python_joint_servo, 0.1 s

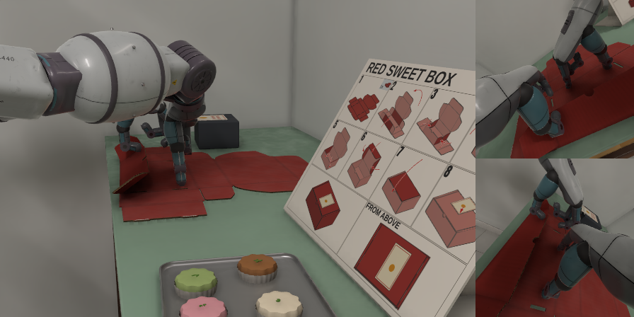R joints 61 4 -48 56 63 -66 -53, 764 140 20, 1 -1 -100, 14 99 0, 72, tips 20 -6 153, 19 119 155, 9 56 80. L joints 25 18 -9 101 12 -65 11, 715 254 40, 14 0 -99, -99 3 -14, 26, tips 24 -26 134, 25 -90 135, 8 -55 93. Torso joints 538. Base. Camera 616 -917 318, 25 94 -25, 97 -25 0
right.servo_j([1.067, 0.062, -0.836, 0.981, 1.098, -1.148, -0.917])
right.gripper.move(0.072)
right.move_thumb(0.020, -0.006, 0.153)
right.move_index(0.019, 0.119, 0.155)
right.move_middle(0.009, 0.056, 0.080)
left.servo_j([0.433, 0.321, -0.150, 1.766, 0.211, -1.132, 0.196])
left.gripper.move(0.026)
left.move_thumb(0.024, -0.026, 0.134)
left.move_index(0.025, -0.090, 0.135)
left.move_middle(0.008, -0.055, 0.093)
torso.move(0.538)
base.move(0.000, 0.000, 0.000)

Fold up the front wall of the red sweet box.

right.servo_j([1.066, 0.061, -0.833, 0.969, 1.105, -1.145, -0.934])
right.gripper.move(0.058)
right.move_thumb(0.021, 0.004, 0.155)
right.move_index(0.021, 0.113, 0.156)
right.move_middle(0.009, 0.056, 0.079)
left.servo_j([0.415, 0.329, -0.141, 1.807, 0.216, -1.133, 0.198])
left.gripper.move(0.032)
left.move_thumb(0.023, -0.020, 0.140)
left.move_index(0.025, -0.090, 0.136)
torso.move(0.536)
